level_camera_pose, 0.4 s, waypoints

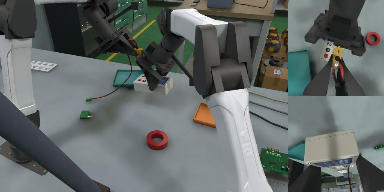R 35 427 691, -47 85 26, -47 1 -88, 65. L -32 321 714, 58 79 -20, -38 4 -92, 13. Camera 520, -1 57 82, 100 2 0
R509607423453585526453501412065 L492580429558579480462504408013

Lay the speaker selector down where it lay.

R501621427454581536443504418055 L492592439555580476466496406003
